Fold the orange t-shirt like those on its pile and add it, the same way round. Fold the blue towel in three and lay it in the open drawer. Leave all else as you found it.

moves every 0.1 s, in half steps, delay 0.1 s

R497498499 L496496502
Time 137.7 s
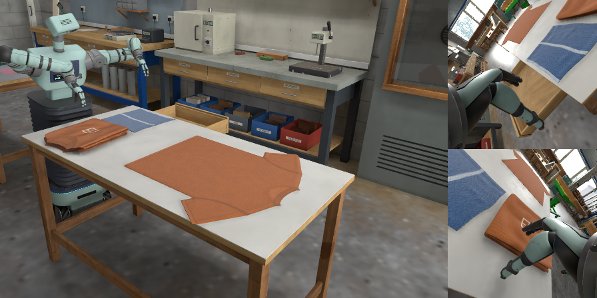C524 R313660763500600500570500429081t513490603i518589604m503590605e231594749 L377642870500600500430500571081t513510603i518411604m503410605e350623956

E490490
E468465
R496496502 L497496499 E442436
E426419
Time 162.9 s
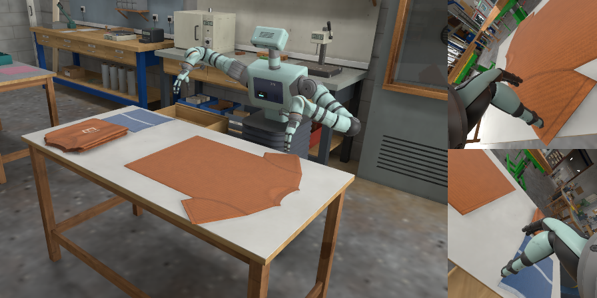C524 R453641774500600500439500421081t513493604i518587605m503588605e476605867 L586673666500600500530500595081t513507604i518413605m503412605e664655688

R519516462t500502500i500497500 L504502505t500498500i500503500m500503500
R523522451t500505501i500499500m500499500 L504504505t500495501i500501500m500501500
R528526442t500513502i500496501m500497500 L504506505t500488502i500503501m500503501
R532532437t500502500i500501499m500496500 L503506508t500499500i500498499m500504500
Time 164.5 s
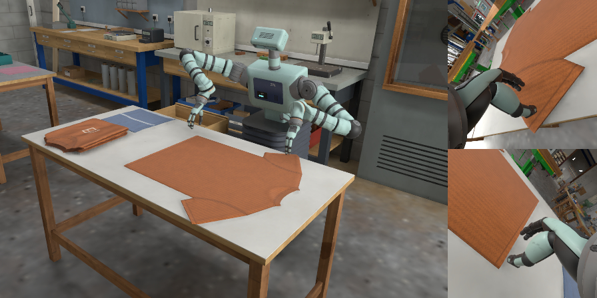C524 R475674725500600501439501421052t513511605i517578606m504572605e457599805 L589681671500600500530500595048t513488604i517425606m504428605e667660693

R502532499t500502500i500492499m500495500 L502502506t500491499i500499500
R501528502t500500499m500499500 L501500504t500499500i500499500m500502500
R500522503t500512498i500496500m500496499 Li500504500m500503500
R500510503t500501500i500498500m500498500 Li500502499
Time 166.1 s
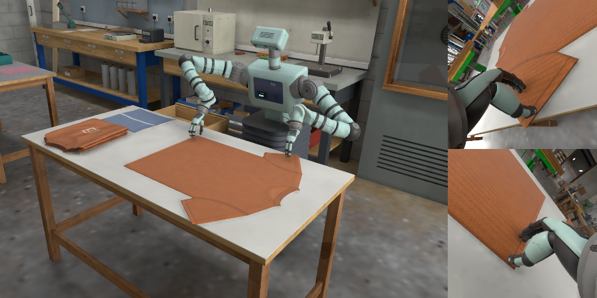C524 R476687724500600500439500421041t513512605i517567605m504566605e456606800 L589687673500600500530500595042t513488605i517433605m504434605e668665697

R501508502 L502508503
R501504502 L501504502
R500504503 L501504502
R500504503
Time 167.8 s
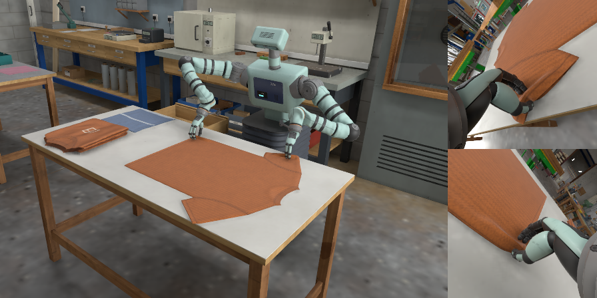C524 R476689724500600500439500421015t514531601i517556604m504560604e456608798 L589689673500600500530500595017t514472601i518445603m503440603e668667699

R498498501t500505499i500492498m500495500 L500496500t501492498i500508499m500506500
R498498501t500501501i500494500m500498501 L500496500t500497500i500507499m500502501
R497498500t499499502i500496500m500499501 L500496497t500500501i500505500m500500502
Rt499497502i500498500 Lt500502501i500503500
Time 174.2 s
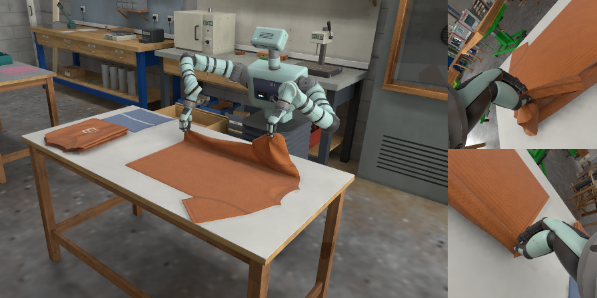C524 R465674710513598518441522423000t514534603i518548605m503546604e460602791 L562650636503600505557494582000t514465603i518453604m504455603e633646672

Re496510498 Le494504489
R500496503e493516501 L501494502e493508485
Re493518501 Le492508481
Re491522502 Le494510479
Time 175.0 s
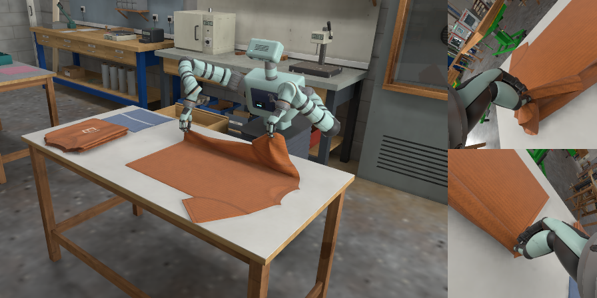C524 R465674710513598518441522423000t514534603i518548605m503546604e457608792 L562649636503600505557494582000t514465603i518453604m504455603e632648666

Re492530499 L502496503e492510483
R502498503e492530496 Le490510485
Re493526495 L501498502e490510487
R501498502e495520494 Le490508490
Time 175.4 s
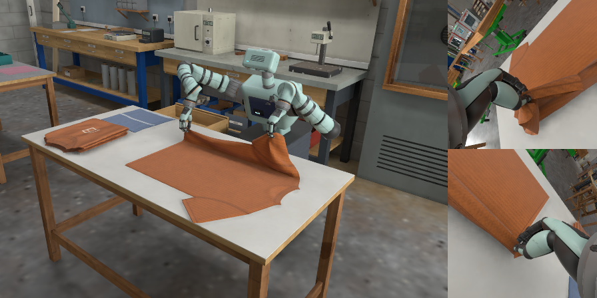C524 R465674710513598517441522423000t514534603i518548605m503546604e455615793 L563649636503600505557494582000t514465603i518453604m504455603e632650662

Re498512494 L501498502
hold
hold
hold
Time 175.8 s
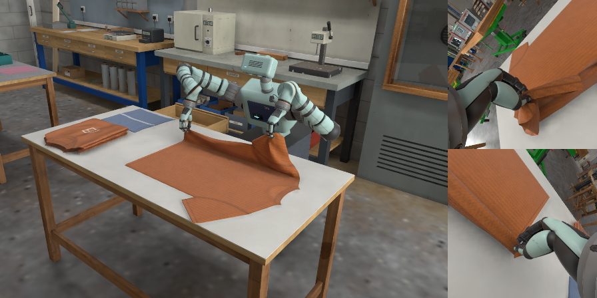C524 R465674710513598518441522423000t514534603i518548605m503546604e455617793 L562649636503600505557494582000t514465603i518453604m504455603e632651661

hold
hold
hold
hold
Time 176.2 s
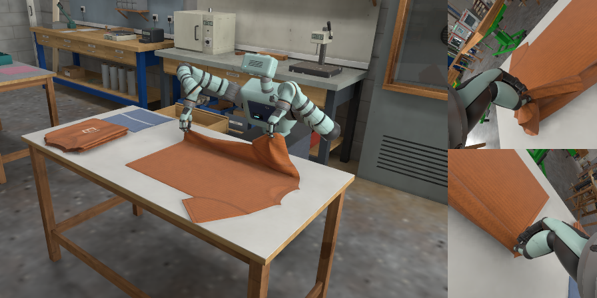C524 R465674710513598518441522423000t514534603i518548605m503546604e455617793 L562649636503600505557494582000t514465603i518453604m504455603e632651661

hold
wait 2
R493500495503502495500 L482500481500502497500
R487500487508502491500 L462502458502504496500
R484502482509500493500 L453508450503504498500
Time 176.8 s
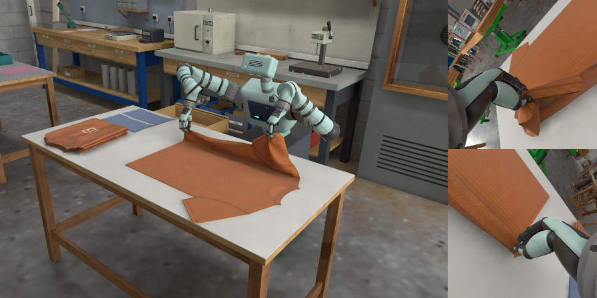C524 R465674709515597519441524423000t514534603i518548605m503546604e455617792 L561650634504600505557494582000t514465603i518453604m504455603e629651661

R486502483506500495500 L456510451503504498500e423524497
R489502486505500496500 L461512454503506498500
R489504489505500496500 L464518457502508496500
R489506489505500496500 L465524459502508496500
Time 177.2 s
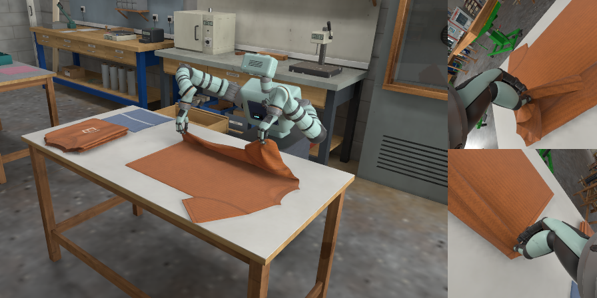C524 R462675705519595525442531425000t514534603i518547605m503546604e456618787 L552652623506599509560489579000t514465603i518453604m504455603e614654659

R489508486505500496500 L466528460502508496500
R490508487505500496500 L469530464502510496500
R493508491505500496500 L472534468502510496500
R494510492505500496500 L476534473502508496500
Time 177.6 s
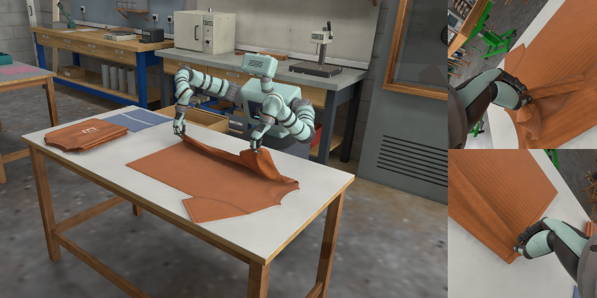C524 R459677702523593529443537426000t514534603i518547605m503546604e457620782 L544659613511599512565484574000t514465603i518453604m504455603e602655660

R492510493505500496500 L480536475503508495500i498523488
R493512495503500498500 L481536479503510495500
R496512495503500498500 L484538482503510495500
R496510495505500496500 L487536487502510496500
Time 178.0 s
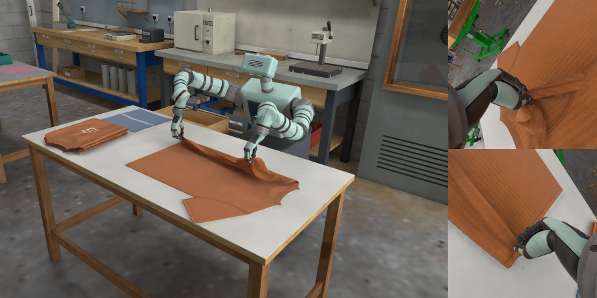C524 R457680700525591532444541428000t514534603i518547605m503546604e457622778 L540667607515598515569479569000t514465603i518453605m504455603e595654662

R498510497505500496500 L490536490503508498500
R499510498503500498500 L492534493503508498500t504468481
R497510500503500498500 L495532497502508496500
R500510500 L499530498502506496500m501508496
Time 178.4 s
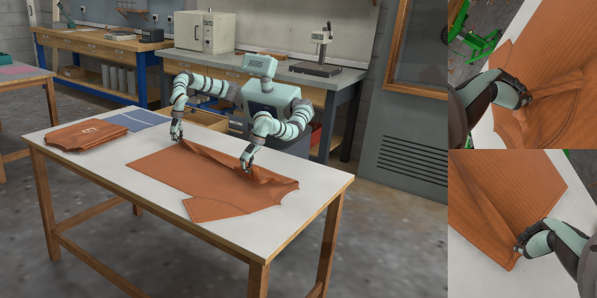C524 R457683699528589535445545429000t514534603i518547605m503546604e458624775 L537676604519597517573474563000t514465603i518453605m504455603e589652664

R501508502502500499500 L500528503502506496500t504468480m501509496
R501506502503500498500 L501526504502504496500
R501506502 L502522506502504499500i498524487
R501504502502500499500 L502512506
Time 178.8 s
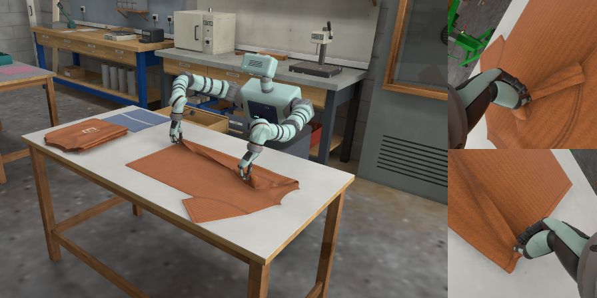C524 R456685699529588537446547430000t514534603i518547605m503546604e458625774 L536683602523596518575470560000t515465603i518452605m505455604e586651665

hold
hold
hold
hold
hold
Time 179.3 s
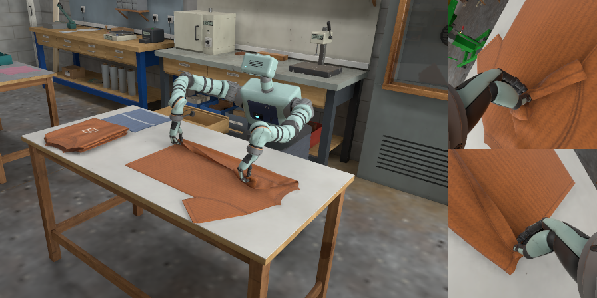C524 R456686699530588538447548431000t514534603i518547605m503546604e458625773 L536685602523596518575471559000t515465603i518452605m505455604e586652665

R502496503
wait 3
E502494
E510474
E522446
E530426
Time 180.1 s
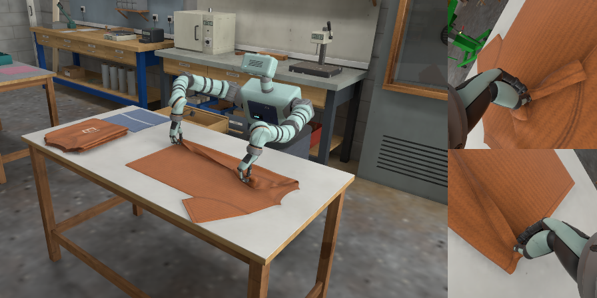C524 R457686699530588538447548431000t514534603i518547605m503546604e458625773 L536685602523596518575471559000t515465603i518452605m505455604e586652665

E531425
E522446
hold
hold
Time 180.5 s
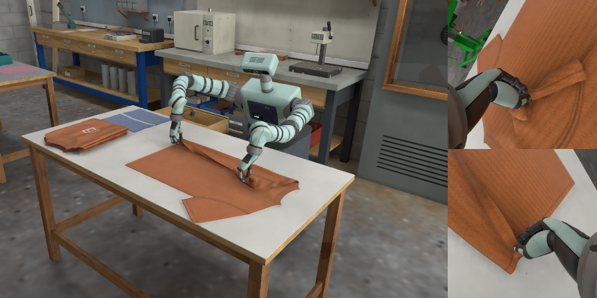C524 R457686699530588538447548431000t514534603i518547605m503546604e458625773 L536685602523596518575471559000t515465603i518452605m505455604e586652665

hold
hold
hold
hold
L506498510
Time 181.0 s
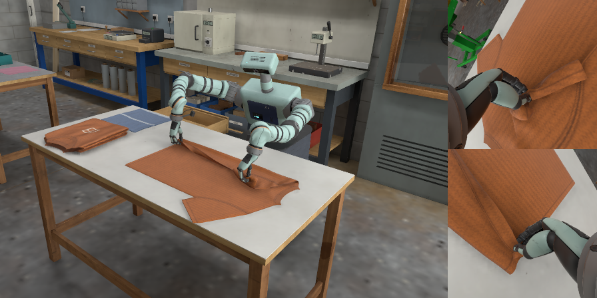C524 R457686699530588538447548431000t514534603i518547605m503546604e458625773 L536685602523596518575471559000t515465603i518452605m505455604e586652665

R502496503 L510498513499500498500
L511496515
R501494502 L510496513t503468480i498524488
Rt502525487i498482492m501492497 Lt501475487i498518492m499507497
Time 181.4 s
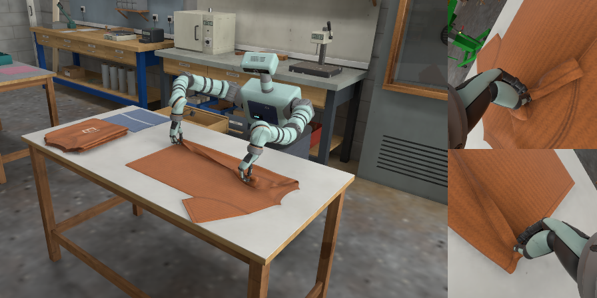C524 R457686699530588538447548431000t514534603i518547605m503546604e458625773 L537685604524595518575470559000t515465603i518452605m505455604e588655664

Rt500509496i499493497m501499499 L504496507t499492497i499507498m498500500
R502496503t498495501i499503500m500505501 Lt498506501i500497500m499494501
R502494503t498495501m500504501 Li500498500m499495501
R501492502t498489501i499508500m500508501 L503494505t498512501i500492500m499490501
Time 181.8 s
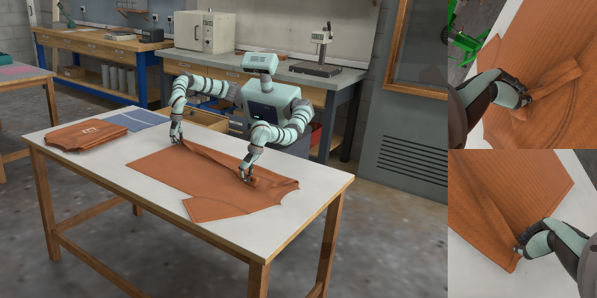C524 R457685699530588538447548431004t514532604i518548605m503549605e458625773 L537685604524595518575470559003t514467604i518451605m504452604e589656664

R501492502t499493500i500504500m500503500 L503492505t499506500i500497500m499496501
Rt500492500i500507500m500507500 L501492506t499508500i500493500m500493500
R502492503t500498500i500502500m500502500 L501492506t500502500i500498500m500499500
R501490502t500494500i500506500m500507500 L503490505t500506500i500493500m500494500
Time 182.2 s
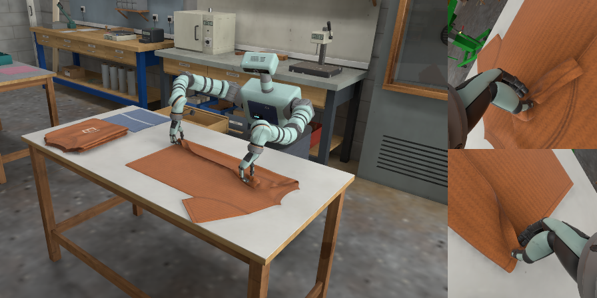C524 R457685699530588538447548431020t513523604i518555605m503555605e458625773 L537684604524595518575470559018t512476604i518445605m503445605e589655664

R501490502t500498500i500502500m500502500 L504488507t500502500i500498500m500498500
R502484503497500502500t500494500i500506500m500505500 L505484509499498503500t500506500i500494500m500494500
R502476503492500507500t500498500i500502500m500502500 L505478509497498506500t500502500i500499500m500498500
R502464503487500510500t500495500i500505500m500505500 L509468511492498509500t500505500i500495500m500495500
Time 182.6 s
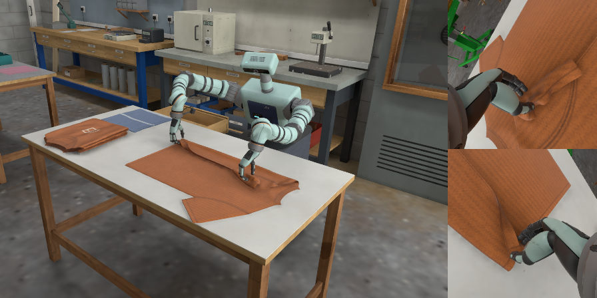C524 R457682699529589536446546430028t512519604i518560605m503560605e458624774 L537681604523596517575472560028t512481604i518440605m503440605e589655664

R505458504484500512500t500498500i500502500m500502500 L510458513489496513500t500502500i500498500m500498500
R503456505483500514500t500496500i500504500m500504500 L512458514490496515500t500505500i500495500m500496500
R503460505485500513500i500502500m500502500 L511460515490496515500t500502500i500498500m500498500
R502468503487500510500t500496500i500504500m500504500 L509468511493496511500t500504500i500496500m500496500
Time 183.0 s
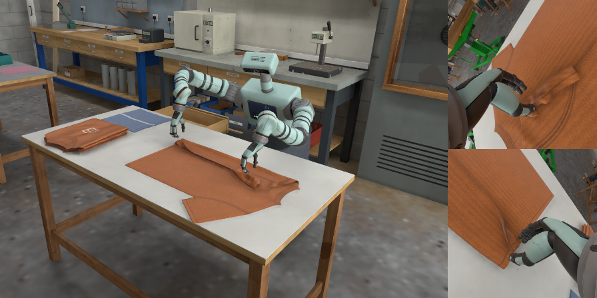C524 R457674699519595525442532425036t512516604i518564605m503564605e457620780 L539673606513599510576484563035t512484604i518436605m503437605e596659662

R502478503490500506500 L506478506495498507500
R501488502495500503500i500502500 L502488503
R501494502
hold
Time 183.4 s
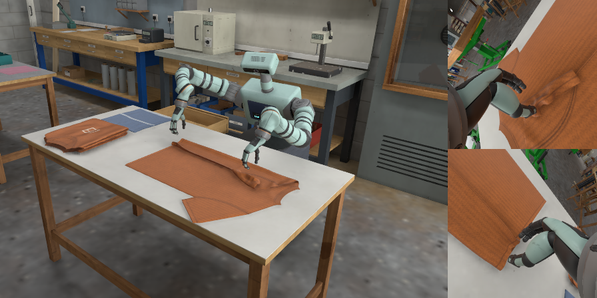C524 R457670699516597519441525423042t512513604i518567605m503567605e457618784 L539670607508599507575490565041t512487604i518434605m503434605e600661661

hold
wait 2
L503496505
hold
hold
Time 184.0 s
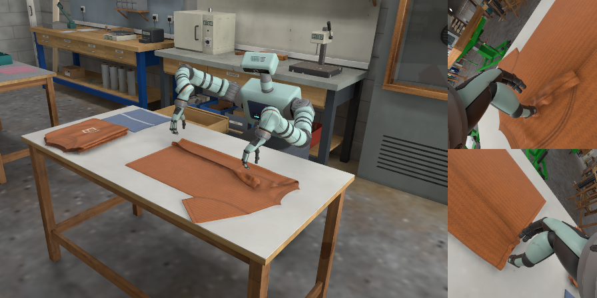C524 R457670699516597520441525423042t512512604i518567605m503567605e457618784 L540670607508599507575490565041t512487604i518433605m503433605e600661661

hold
L506498506498500501500t501498500i500501500m500501500
L510502510497500502500t501491499i500505499m500503499
L519510512496502505500t501497500i500502500m500502500
L525516516495502507500t500496500i500505500m500505500
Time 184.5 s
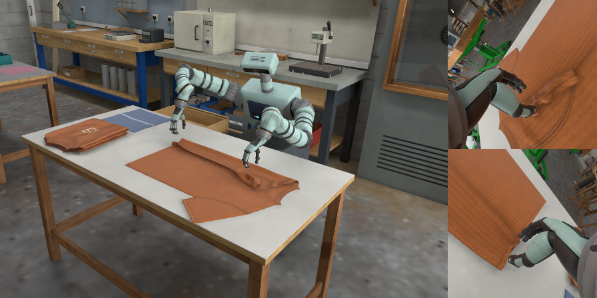C524 R457670699516597520441525423042t512512604i518567605m503567605e457618784 L540670608507600505576491565038t513485604i518435605m503434605e602663661

L528520516493504508500t500497500
L529522518493504508500t500497500i500507500m500507500
L529524518495504507500t500497500i500504500
L526526517495504507500t500495500i500506500m500507500
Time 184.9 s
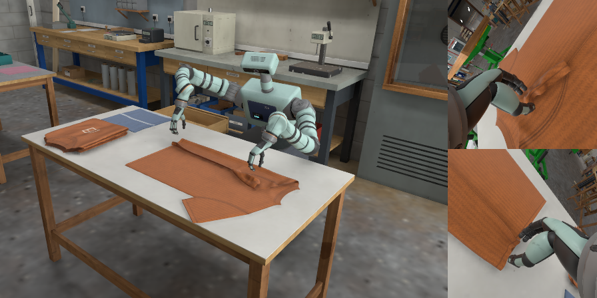C524 R457670699516597520441525423042t512512604i518567605m503567605e457618784 L546675611501600500577499563028t513480604i518440605m503440605e612671662

L519524512497502506500t500491500
L512522509t500497500i500504500m500505500
L502494499498500501500t500497500i500505500m500505500
L503494501498500501500t500497500
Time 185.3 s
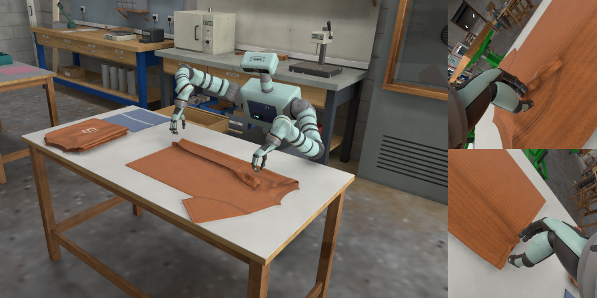C524 R457671699516597519441525423042t512512604i518567605m503567605e457618784 L549678613498600498578503562015t513474604i518446605m503446605e617676663

R503496501 Lt501489497i500507498m500503499
L503498501t502476490i499514494m500507496
Lt504469484i499520491m501511495
Lt502483491i499511495m501507497e505488497
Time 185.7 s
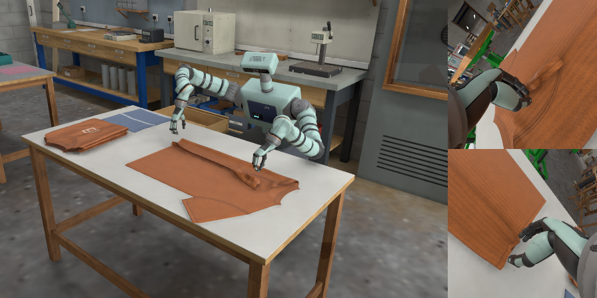C524 R457670699516597519441525423042t512512604i518567605m503567605e457618784 L549678613498600497578504562000t514464602i518454603m503452604e618676663

Lt500512504i501495502m500495503e527464491
L501494502i501496502e541444488
Li501496502e541436491
Le535434494
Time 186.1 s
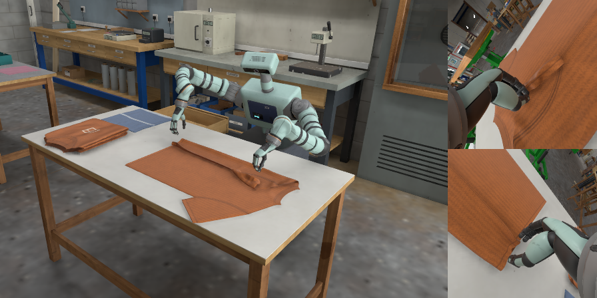C524 R457670699516597520441525423042t512512604i518567605m503567605e457618784 L549678612498600497578503562001t513466602i517452605m504452604e624669662

Le528434496
Le521440500
Lt500500501i500501500e515440503
Le505442501
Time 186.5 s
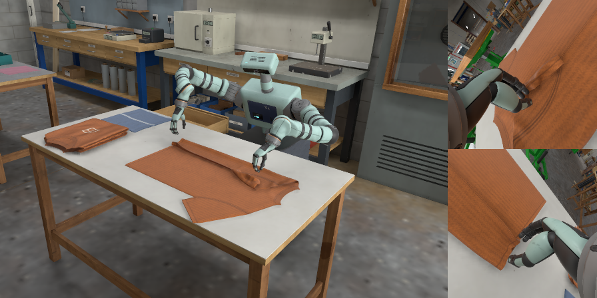C524 R457670699516597520441525423042t512512604i518567605m503567605e457618784 L548678613498600497578503562009t513471604i518449606m504450605e631654661

Le502446503
Le498450504
L503496501e495462503
Le497484502
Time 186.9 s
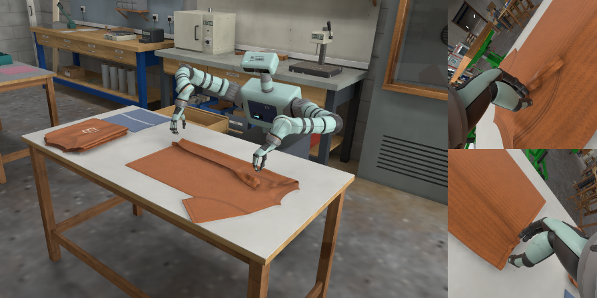C524 R457670699516597520441525423042t512512604i518567605m503567605e457617784 L548678613498600497578504562008t513471605i518450606m504450605e633641662

hold
hold
L502502503
L502510503
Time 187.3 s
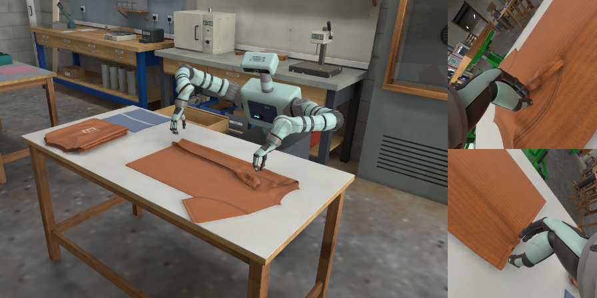C524 R457670699516597520441525423042t512512604i518567605m503567605e457618784 L549678612498600497578504562008t513471605i518450606m504450605e634638663

L502518503
L502522503501502502500
L503524505
L505526504499500503500
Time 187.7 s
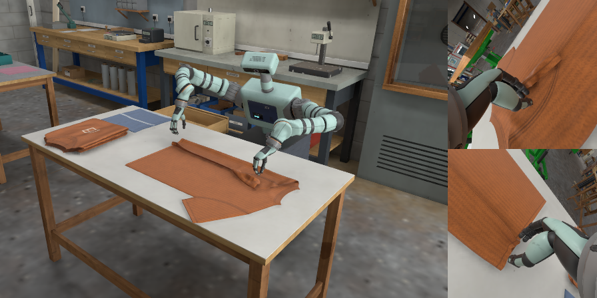C524 R457670699516597520441525423042t512512604i518567605m503567605e457618784 L549682613497600497579504562008t513471605i518450606m504450605e634640663

L504520502
L501512502
L498504501
L494498497
